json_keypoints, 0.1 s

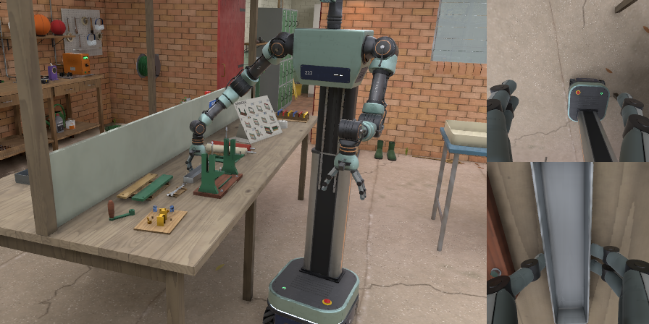R 206 -629 29, 0 0 -100, 19 -98 0, 51, tips 0 -34 145, 12 34 147, -12 34 147. L 507 238 202, 0 0 -100, 0 -100 0, 126, tips 0 75 145, 12 -74 147, -12 -74 147. Base. Camera 2038 647 800, -84 -46 -31, -49 87 3
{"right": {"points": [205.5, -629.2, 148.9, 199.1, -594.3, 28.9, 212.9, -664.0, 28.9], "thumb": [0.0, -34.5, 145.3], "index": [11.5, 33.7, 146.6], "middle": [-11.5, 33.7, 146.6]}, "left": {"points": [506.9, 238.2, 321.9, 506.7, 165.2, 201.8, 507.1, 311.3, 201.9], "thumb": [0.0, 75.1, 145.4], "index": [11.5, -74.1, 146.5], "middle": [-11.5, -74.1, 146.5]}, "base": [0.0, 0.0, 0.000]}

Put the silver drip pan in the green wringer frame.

{"right": {"points": [205.6, -629.2, 150.8, 200.6, -601.7, 30.8, 211.5, -656.8, 30.9], "thumb": [0.0, -17.2, 141.2], "index": [11.5, 19.8, 143.6], "middle": [-11.5, 19.7, 143.6]}, "left": {"points": [506.7, 238.4, 322.0, 506.4, 165.4, 202.0, 506.8, 311.5, 202.0]}, "base": [-0.1, -0.1, 0.000]}
